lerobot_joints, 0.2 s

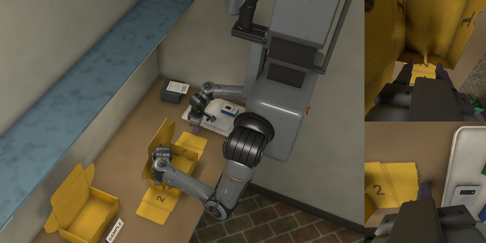R joints 5 19 -10 75 -58 -66 57, 400 -278 23, 0 1 -100, 13 -99 -1, 0. L joints 1 2 -13 88 -54 -87 -24, 388 122 82, 1 0 -100, -100 -1 -1, 58. Torso joints 627. Base. Camera -88 1005 1603, 27 -61 -74, -91 -42 2
{"right_j1.pos": 4.7, "right_j2.pos": 19.2, "right_j3.pos": -9.6, "right_j4.pos": 75.4, "right_j5.pos": -58.3, "right_j6.pos": -66.2, "right_j7.pos": 57.2, "right_grip.pos": 0, "left_j1.pos": 1.2, "left_j2.pos": 2.2, "left_j3.pos": -12.5, "left_j4.pos": 88.0, "left_j5.pos": -53.6, "left_j6.pos": -87.3, "left_j7.pos": -23.6, "left_grip.pos": 62, "t1.pos": 626.6, "forward.pos": 0.0, "left.pos": 0.0, "turn_left.pos": 0.0}

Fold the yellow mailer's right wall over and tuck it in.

{"right_j1.pos": 5.1, "right_j2.pos": 19.6, "right_j3.pos": -11.9, "right_j4.pos": 73.9, "right_j5.pos": -55.2, "right_j6.pos": -65.0, "right_j7.pos": 55.8, "right_grip.pos": 0, "left_j1.pos": 1.1, "left_j2.pos": 2.8, "left_j3.pos": -13.3, "left_j4.pos": 87.8, "left_j5.pos": -53.1, "left_j6.pos": -86.8, "left_j7.pos": -23.1, "left_grip.pos": 62, "t1.pos": 626.3, "forward.pos": 0.1, "left.pos": 0.0, "turn_left.pos": 0.0}
